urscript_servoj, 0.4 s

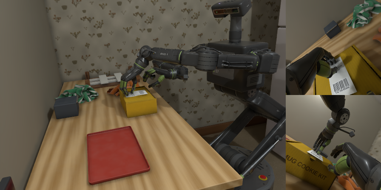R joints 73 46 -92 138 -22 -98 90, 492 -150 108, 83 -9 -55, 54 -6 84, 30, tips 15 24 124, 23 70 125, 6 69 125, -10 40 66, -21 39 60. L joints 99 -6 -90 53 70 -69 54, 616 -117 91, 0 -4 -100, -98 18 -1, 11, tips 15 -35 123, 21 -60 125, 4 -61 124, -13 -64 122, -28 -66 110. Torso joints 228. Base. Camera 971 932 456, -36 -87 -33, -91 40 -8
servoj([1.2808, 0.8054, -1.6113, 2.4108, -0.3861, -1.7183, 1.5737]) # right
rq_move(174) # right
set_thumb([0.015, 0.024, 0.124]) # right
set_index([0.023, 0.070, 0.125]) # right
set_middle([0.006, 0.069, 0.125]) # right
set_ring([-0.010, 0.040, 0.066]) # right
set_little([-0.021, 0.039, 0.060]) # right
servoj([1.7335, -0.1007, -1.5706, 0.9312, 1.2202, -1.2056, 0.9470]) # left
rq_move(227) # left
set_thumb([0.015, -0.035, 0.123]) # left
set_index([0.021, -0.060, 0.125]) # left
set_middle([0.004, -0.061, 0.124]) # left
set_ring([-0.013, -0.064, 0.122]) # left
set_little([-0.028, -0.066, 0.110]) # left
set_torso([0.228])
set_base([0.000, 0.000, 0.0000])

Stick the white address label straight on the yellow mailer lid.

servoj([1.4163, 1.2365, -1.5170, 2.4672, 0.0017, -1.2789, 1.5521]) # right
set_middle([0.006, 0.070, 0.125]) # right
set_ring([-0.010, 0.040, 0.065]) # right
servoj([1.7406, 0.0247, -1.6072, 1.1289, 1.2096, -1.2095, 1.0330]) # left
rq_move(184) # left
set_thumb([0.016, -0.024, 0.125]) # left
set_index([0.021, -0.067, 0.126]) # left
set_middle([0.004, -0.066, 0.126]) # left
set_base([0.000, 0.000, -0.0008])
